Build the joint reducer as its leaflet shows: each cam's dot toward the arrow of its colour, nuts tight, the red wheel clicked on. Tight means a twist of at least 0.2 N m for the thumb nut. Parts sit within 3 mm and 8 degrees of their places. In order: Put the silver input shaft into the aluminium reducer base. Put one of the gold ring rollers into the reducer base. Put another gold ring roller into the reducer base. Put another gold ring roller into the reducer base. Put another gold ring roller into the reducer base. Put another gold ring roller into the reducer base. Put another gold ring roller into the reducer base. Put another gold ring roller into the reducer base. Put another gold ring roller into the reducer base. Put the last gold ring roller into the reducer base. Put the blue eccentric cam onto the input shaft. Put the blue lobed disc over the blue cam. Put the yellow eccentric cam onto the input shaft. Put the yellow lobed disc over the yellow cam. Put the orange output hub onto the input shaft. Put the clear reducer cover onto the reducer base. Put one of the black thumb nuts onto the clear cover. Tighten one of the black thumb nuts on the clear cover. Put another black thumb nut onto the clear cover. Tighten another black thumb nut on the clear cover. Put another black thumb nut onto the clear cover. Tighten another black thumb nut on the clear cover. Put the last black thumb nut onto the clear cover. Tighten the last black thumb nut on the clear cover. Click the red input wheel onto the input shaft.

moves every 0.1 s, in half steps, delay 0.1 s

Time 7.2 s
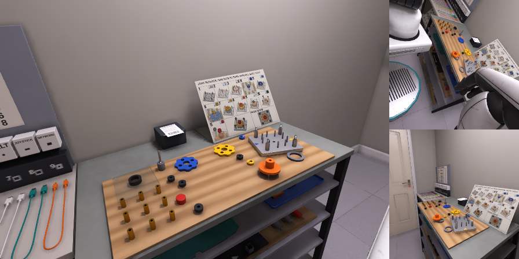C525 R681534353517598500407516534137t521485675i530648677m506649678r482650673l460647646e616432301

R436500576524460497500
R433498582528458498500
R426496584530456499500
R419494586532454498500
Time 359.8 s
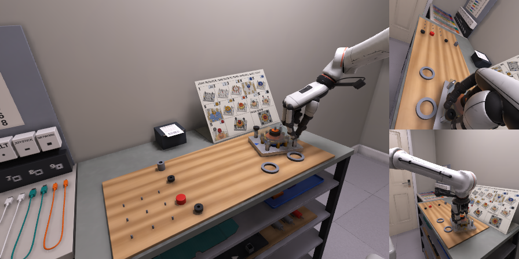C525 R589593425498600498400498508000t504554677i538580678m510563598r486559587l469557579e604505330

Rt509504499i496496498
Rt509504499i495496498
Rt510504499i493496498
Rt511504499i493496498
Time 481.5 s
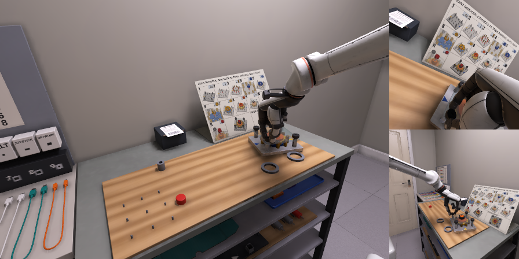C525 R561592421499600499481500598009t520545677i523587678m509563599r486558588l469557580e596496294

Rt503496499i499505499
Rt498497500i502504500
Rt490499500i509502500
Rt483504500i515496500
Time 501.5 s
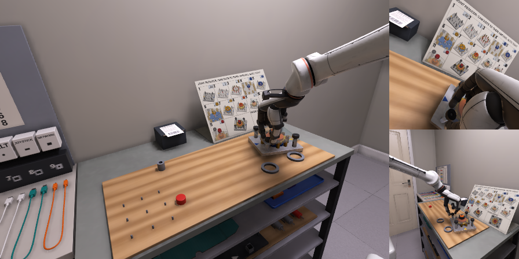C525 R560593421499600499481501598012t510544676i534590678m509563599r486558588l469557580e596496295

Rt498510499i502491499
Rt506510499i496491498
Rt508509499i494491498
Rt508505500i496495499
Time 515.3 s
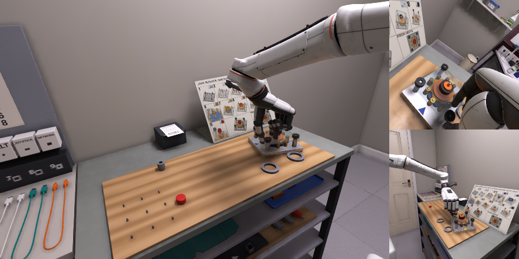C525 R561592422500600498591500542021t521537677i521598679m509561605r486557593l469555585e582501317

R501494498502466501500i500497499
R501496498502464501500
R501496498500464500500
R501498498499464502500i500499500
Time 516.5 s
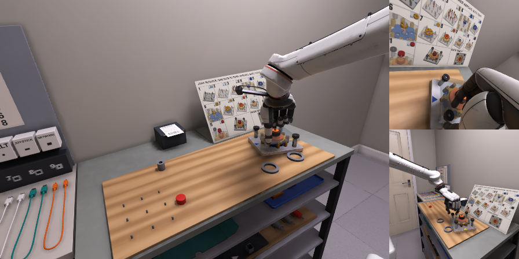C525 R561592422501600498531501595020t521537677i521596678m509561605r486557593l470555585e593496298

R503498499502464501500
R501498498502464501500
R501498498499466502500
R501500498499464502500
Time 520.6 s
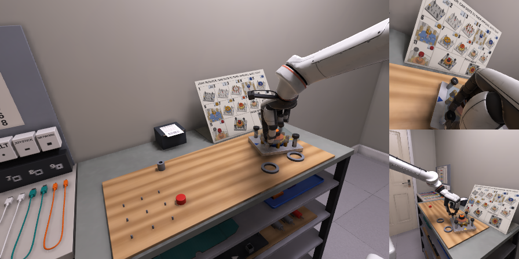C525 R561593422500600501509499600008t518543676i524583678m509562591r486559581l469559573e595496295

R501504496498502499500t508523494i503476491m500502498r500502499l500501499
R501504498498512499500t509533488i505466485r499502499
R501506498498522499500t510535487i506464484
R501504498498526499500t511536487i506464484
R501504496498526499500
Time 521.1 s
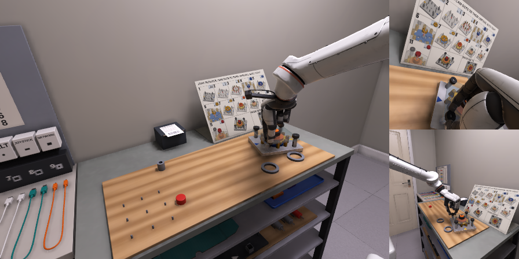C525 R561593422500600501519499598009t517543676i523582678m509564589r485560580l469560573e594496297

R501504496498526499500
R501504496498526499500
Rt514537486r500501499
R501504496498508499500
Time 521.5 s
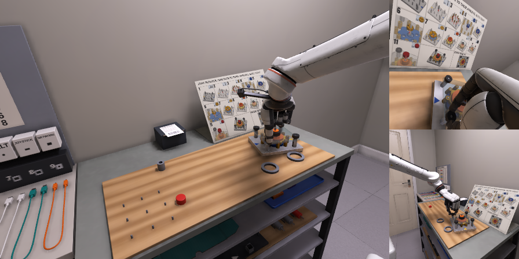C525 R561593422500600501536499593008t515543676i522582678m509564589r485560580l469560573e593496299

hold
Rt516537487i507465485
R501498498500500500500
hold
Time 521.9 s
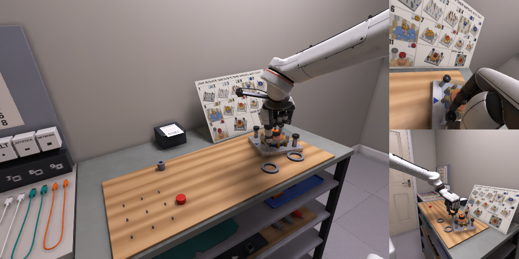C525 R561593422500600501537499593008t516543676i522582678m509564589r485561579l469560572e593496299

hold
R500500500
R501498498500500500500t516537486
R501498498
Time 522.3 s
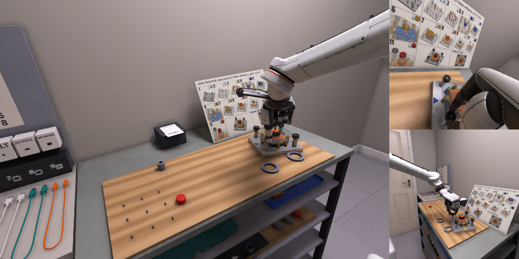C525 R561593422500600501536499593009t517543676i522582678m509564589r485561579l469560572e593496298

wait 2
Rt512535487i506467485
Rt506518495i503483494
Rt500499500i499500500
Ri499501500
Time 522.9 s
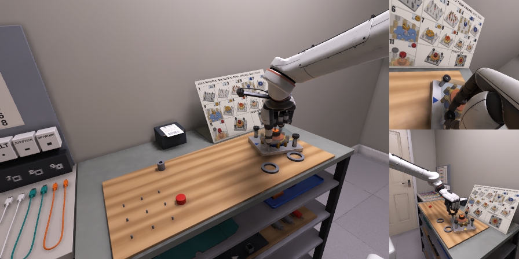C525 R561593422500600501536499593010t519542676i523583679m509564589r485561579l469560572e593496298

Rt500498500i499501500
Rt501498500i500501500
Rt501497500i499503500
Rt502493500i499512499m500501504r500499502l500500503
Rt502495500i499513498m500498509r500497509l501497507
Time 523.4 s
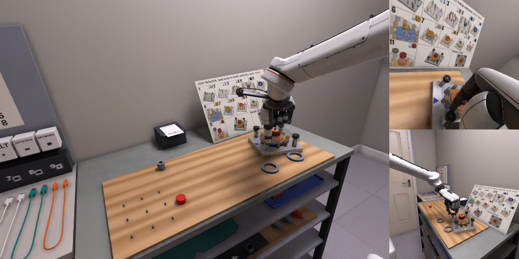C525 R561593422500600501536499593015t520539676i522586679m509564589r485561579l469560572e593496298

Rt501499500i499509499m500499506r500498506l502495507
Rt501503500i500501500m499498509r501496506l501497507
Rt500503500m499499507r500497505l500501504
Rm500499507l500501504
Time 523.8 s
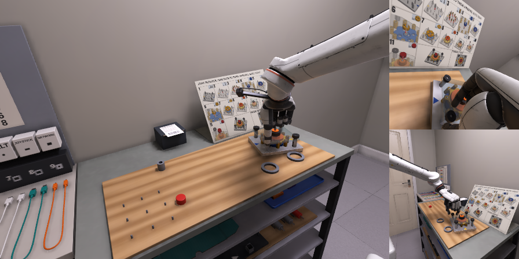C525 R561593422500600501536499593022t521537676i521597678m509562599r486557588l469555581e593496299

Rr500500503
Rm500501503r500501502
Rr500501502l501499501
Rr500501502
hold
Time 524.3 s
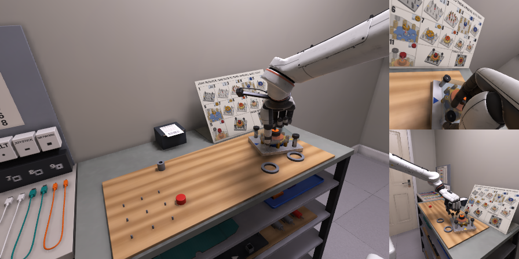C525 R561593422500600501536499593020t521538676i522596678m509562605r486556593l470555584e593496299

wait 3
R501504496496502499500
R502508494494502498500
R501508496495502496500
hold
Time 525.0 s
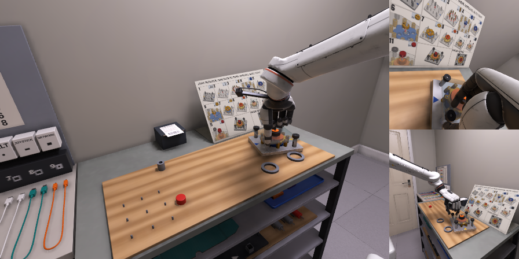C525 R561593422501600499537500593020t521538676i522596678m509562605r486557593l470555585e593496300

Ri499499500
R504508495497500501500i499499500
hold
Ri499498500
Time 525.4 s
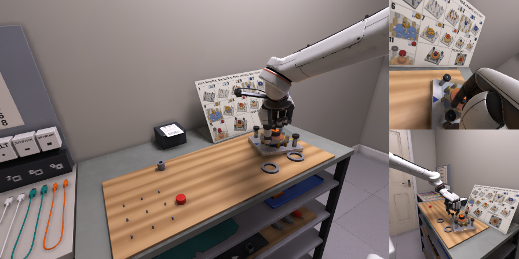C525 R561593422501600499537500593020t521538676i522596678m509562605r486557593l470555585e593496300

R501508496t500502500i499497500
Rt500504500i500495500
Rt500504500
Rt500504500i501494500
Rt500504500i501493500
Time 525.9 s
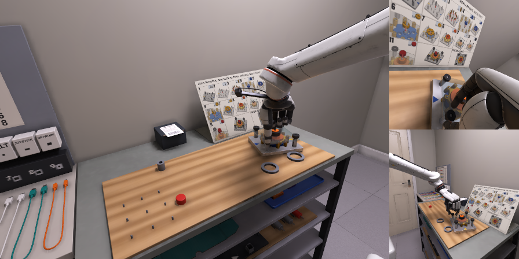C525 R561593422501600499537500593016t521541676i521594678m509562605r486557593l470555585e593496300

Rt500499500
Ri501492499
Ri501491499
hold
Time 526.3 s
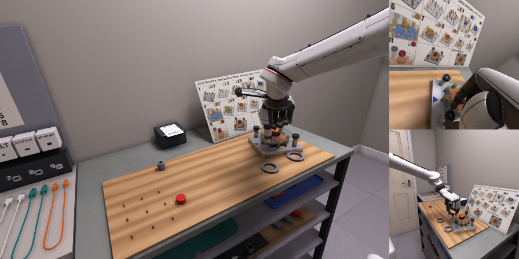C525 R561593422501600499537500593014t521541677i522589679m509562606r486557593l470555585e593496300

Ri500494500
Ri501493500
Rt500505499i500494498m500500499
Rt501512497i502487495m500500496r500501497l500501497
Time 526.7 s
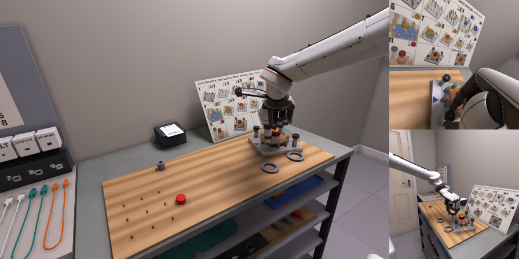C525 R561593422501600499537500593012t521540677i522585680m509562606r486557593l470555585e593496300

Rt501519495i503481492m500499495r500500496l501500496
R502510494497502501500t502519495i504480493m500500495r500500496l501501496
R501508496497512501500m500500495r500500496l501501496
R501508496498520499500m500500496r500500496
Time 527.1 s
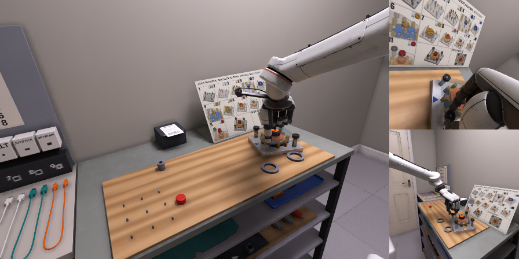C525 R561593422501600499538500592009t521543676i523584678m509562600r486557589l470556580e592496300

R499510496498524499500i502481493m500500496r500501496l501501497
R499510496498526499500m500500496r500501496l500501497
R501508496496526499500
R502508494496524499500t506519495m500500496r499501496l500501497
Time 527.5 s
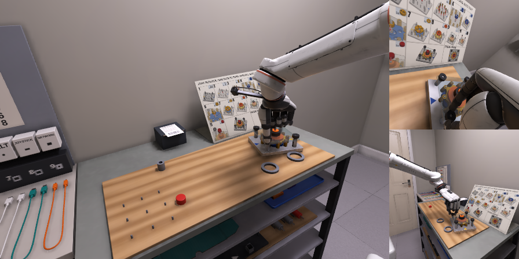C525 R561593422501600500554500584009t518543676i523584678m509563595r487558584l470558576e590497304

R502508494498516499500m500500496l500501497
hold
Rt508519495m500501497r500502498l500501498
hold
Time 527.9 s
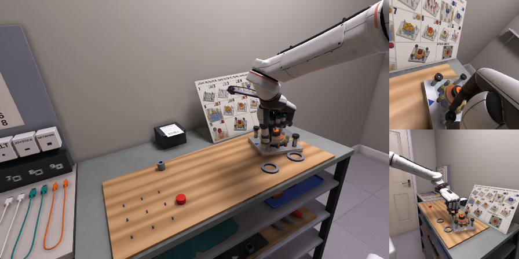C525 R561593422501600500561499579009t518543676i523583678m509563591r486559581l469559573e589497305

R502508494496504501500t509523493i503478492
R504508495496514501500t510534488i506468486r499502499
R504508495498522499500t510535487i506466485
R502508494498526499500t510536487
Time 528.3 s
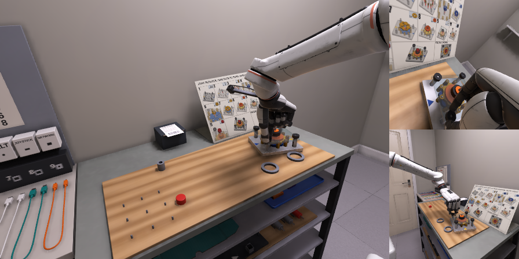C525 R561593422501600499567500575009t518543676i522583678m509564590r486561580l469560572e588497307

R502508494498528499500t511536487
R502508494498526499500
R502508494498524499500
R502508494496518499500
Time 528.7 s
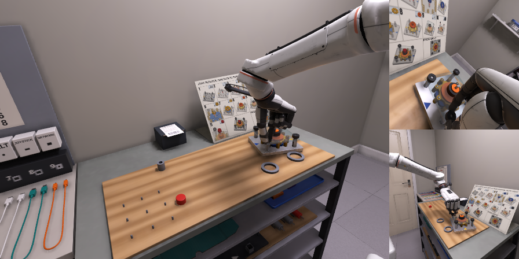C525 R561593422501600500579499561008t517544676i524583678m509564590r485561580l469560572e585499311

Rt513536487
hold
R502508494t515536487
R502508494497504501500
R503508497497514501500
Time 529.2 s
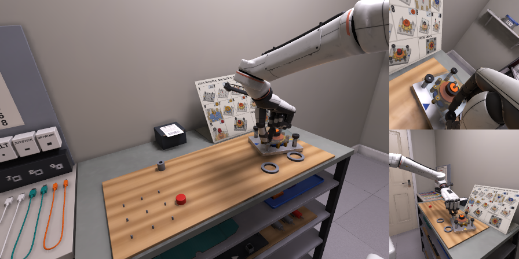C525 R561593422501600499581499558008t517544676i524583678m509564590r485561580l469560572e585499312

R503508497498526499500
R501508496498532499500t516537486i504468486
R501508496498532499500
R501508496498520499500t519537486
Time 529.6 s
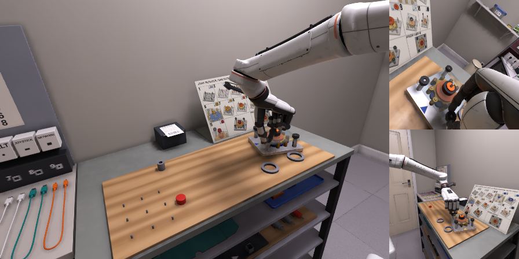C525 R561593422501600499591499541008t515544676i526582678m509564590r485561580l469560572e581501317

hold
hold
R500498500500500500500t521537486
hold
hold
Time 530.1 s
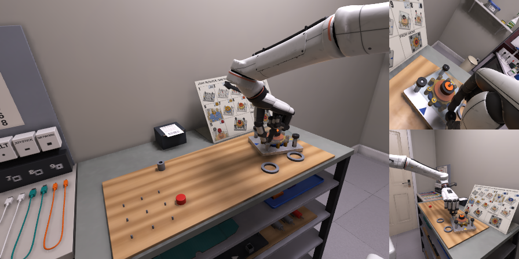C525 R561593422502600499592498540008t517544676i526582678m509564590r485561580l469560572e581501318

R502500501
R500498500500500500500t519537485
hold
hold
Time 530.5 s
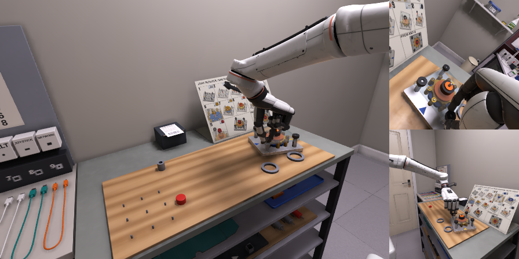C525 R561593422502600499591498541006t529546676i526582678m509564590r485561580l469560572e581501318

Rt506533486
R498498493t488511496i503472486
hold
hold
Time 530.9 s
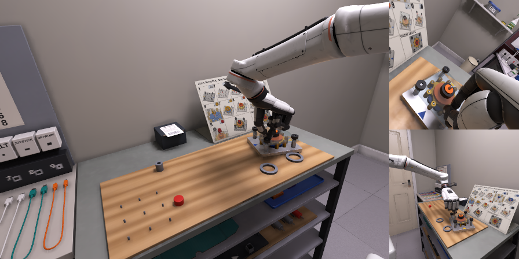C525 R561593422502600499592498540000t536567669i525574676m509564590r485561580l469560572e581501318

Rt494510497i504474488
Rt491499501i501487494m500500503r500499502l501498503
Rt488481506i498509500m500498510r500496508l502496506
Rt487472507i498521502m500496511r500497509l501498508
Rt487472507i498520502m500499511r500498507l500498506
Rt485472506i498514502m499500507
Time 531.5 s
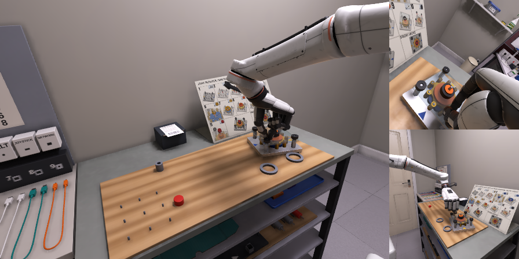C525 R561592423502600500592498540000t533557672i523586677m509561600r486558588l470556579e581501318

Rt485475505m500500503r500500503l500500502
Rt486476504m500501502r500500503l501500502
Rt487482502m500501501r500500503l501500502
Rt491492500r500500503l501500502
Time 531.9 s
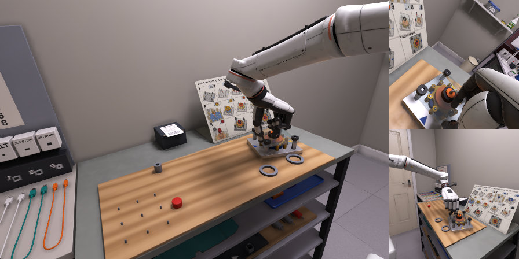C525 R561593422502600499592498540027t519530678i521595678m509561605r486557591l469556582e581501318

Rt498501499l501500502
Rt505510499
Rt507511499
Rt507511499
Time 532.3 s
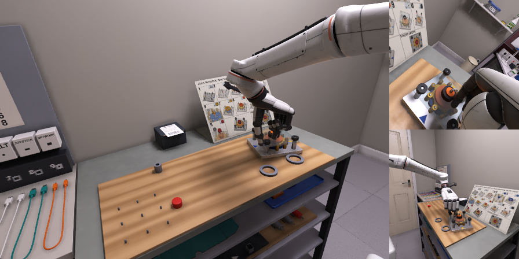C525 R561593422502600499592498540029t516529677i521595678m509562605r486557594l470556584e581501318

Rt506508499i500503500
R498498499t504508499i500504500
R490498497498502499500t503507499
R489484496496504499500t501505499i500501500
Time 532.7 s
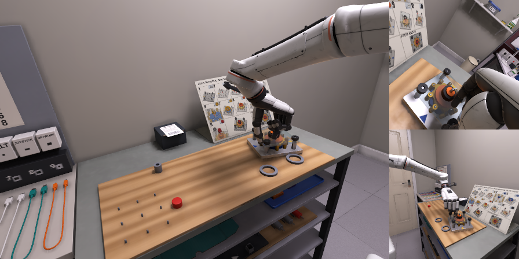C525 R560593421502600499592498540024t523535677i522598678m509562605r486557594l470556585e580501318

R494466498498502499500t500502499
R492460491500490500500t498498500
R480464483500478500500t498496501
R466472475500468500500
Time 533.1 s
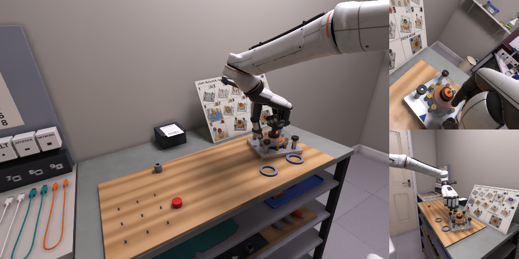C525 R558586420503600498590498544021t523538676i522598678m509562605r486557594l470556585e581500315

R459482470500464500500
R453490464499462502500
R447496460499464502500
R444498457499462502500
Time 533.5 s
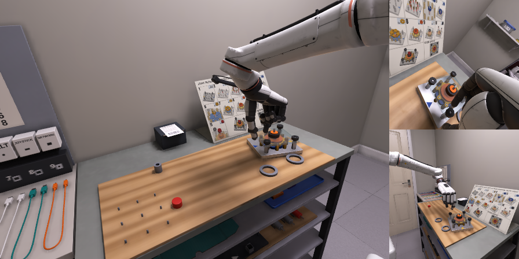C525 R548583414503600498575499566024t522535677i522598678m509562605r486557594l470556585e585498306

R444500457499462502500
R442502457499462504500
R440502456499464504500
R438504456499462504500
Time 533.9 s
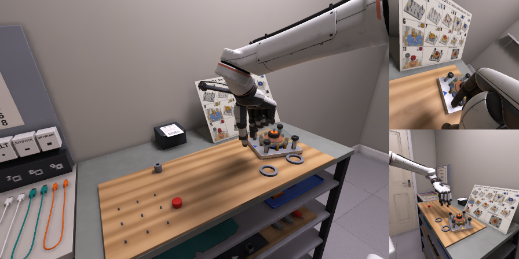C525 R535584405504600499553499585024t522535677i522598678m509562605r486557594l470556585e588496300

R437506453499462502500
R439506454499464502500
R437506455499462504500
R437508455497462503500
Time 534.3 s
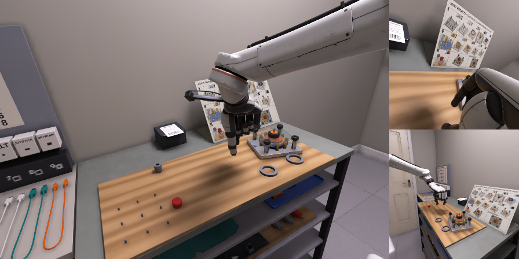C525 R521585395504600500527499596024t522535677i522598678m509562605r486557594l470556585e591496296

R437508453497462503500
R437510453499462504500
R437510453499462504500
R437510455497464503500
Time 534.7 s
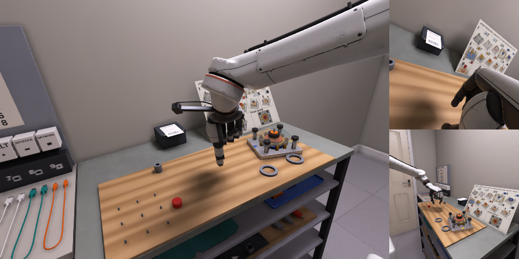C525 R507588384504600500498500600024t522535677i522598678m509562605r486557594l470556585e592496294

R437512455496462505500
R438514456498462506500
R440514456499462504500
R440516456499462504500
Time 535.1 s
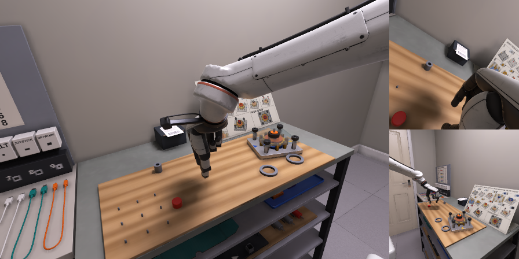C525 R493590374503600499470501595024t522535677i522598678m509562605r486557594l470556585e591496294

R442518459497462503500
R445522460497462503500
R449526463498464506500
R463534472498474506500
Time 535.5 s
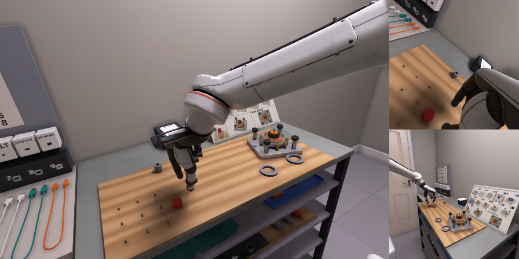C525 R480595365503600499443502582024t522535677i522598678m509562605r486557594l470556585e587496296

R476538484499486504500
R490528493
R499512497
hold
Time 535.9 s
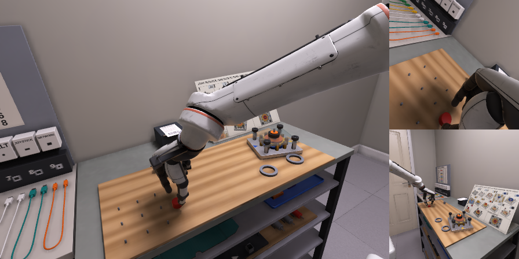C525 R475602362502600499436502577024t522535677i522598678m509562605r486557594l470556585e584497297

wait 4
R502498501
hold
hold
R506506500
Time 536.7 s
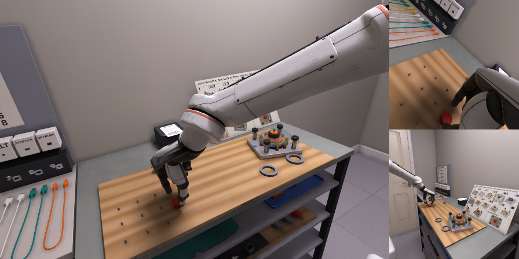C525 R475602362501600499436502577024t522535677i522598678m509562605r486557594l470556585e585497297

R509512497501498503500
R507516498
R504516499
R502514501
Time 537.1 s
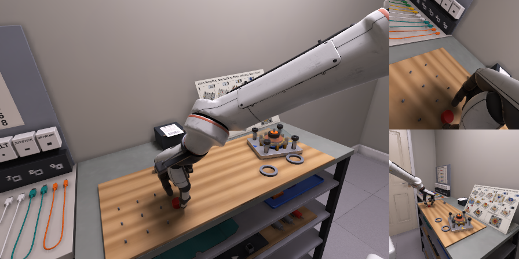C525 R476605362500600500435500576024t522535677i522598678m509562605r486557594l470556585e585497297

R502508501
hold
hold
hold
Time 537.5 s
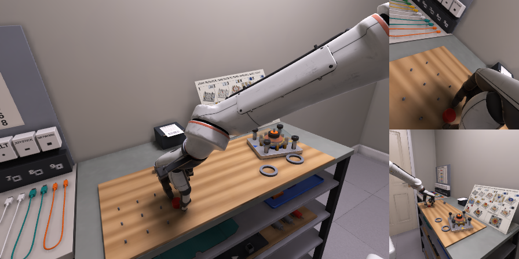C525 R476607362500600500435500576024t522535677i522598678m509562605r486557594l470556585e584497297

Rt500506500i500496500
Rt500512500i500490500
Rt499513500i500489500
Rt499505500i500489500
Rt500503499i500497499
